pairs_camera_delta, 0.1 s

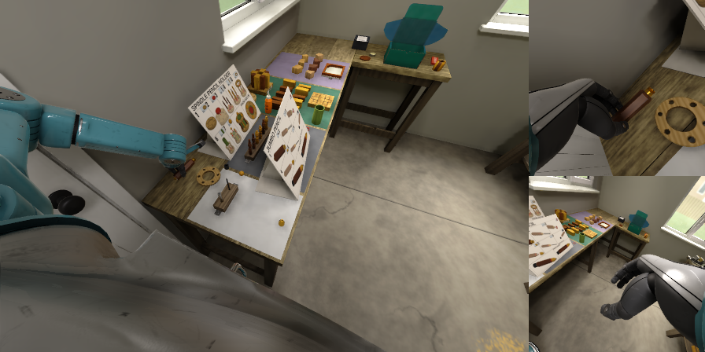R 481 57 246, -31 47 83, 41 -72 56, 46, tips 15 16 124, 24 76 126, 6 77 125. L -317 -14 718, 4 58 82, 84 43 -34, 18, tips 14 -31 123, 23 -64 125, 6 -63 125. Base. Head 25 53. Camera 668, 0 -60 -80

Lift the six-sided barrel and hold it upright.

R: position x=-27 y=+14 z=+48 rotation rx=+5.0 ry=-9.1 rz=+6.2 grip=-7 thumb thumb_x=+0 thumb_y=+7 thumb_z=-1 index index_x=+0 index_y=-5 index_z=-1 middle middle_x=+0 middle_y=-4 middle_z=+0 | L: position x=+25 y=+2 z=-25 rotation rx=+1.5 ry=+13.3 rz=+9.4 grip=-15 thumb thumb_x=+3 thumb_y=-19 thumb_z=-6 index index_x=-1 index_y=+11 index_z=-4 middle middle_x=+0 middle_y=+9 middle_z=-4 | base forward=+0 left=+0 turn_left=+0.0 | head pan=-0.1 tilt=+0.0
